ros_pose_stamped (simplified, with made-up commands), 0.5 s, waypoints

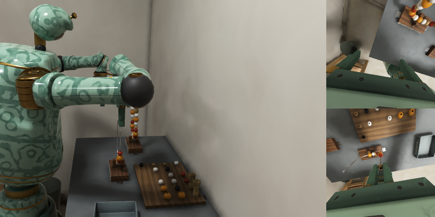R 366 -129 243, 1 0 -100, -12 -99 0, 15. L 360 333 215, 0 -1 -100, 1 -100 1, 110. Base. Camera 123 -1173 583, 35 90 -25, 94 -35 6
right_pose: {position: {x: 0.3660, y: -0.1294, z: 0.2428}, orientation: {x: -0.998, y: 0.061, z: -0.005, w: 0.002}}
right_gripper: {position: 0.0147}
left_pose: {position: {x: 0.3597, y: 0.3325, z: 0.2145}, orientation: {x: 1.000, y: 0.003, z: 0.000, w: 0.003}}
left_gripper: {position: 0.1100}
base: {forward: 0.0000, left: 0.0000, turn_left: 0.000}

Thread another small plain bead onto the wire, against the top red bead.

right_pose: {position: {x: 0.3636, y: -0.1282, z: 0.2329}, orientation: {x: -0.998, y: 0.061, z: -0.003, w: 0.002}}
right_gripper: {position: 0.0000}
left_pose: {position: {x: 0.3599, y: 0.3324, z: 0.2146}, orientation: {x: 1.000, y: 0.003, z: 0.000, w: 0.003}}
base: {forward: 0.0000, left: 0.0001, turn_left: 0.000}
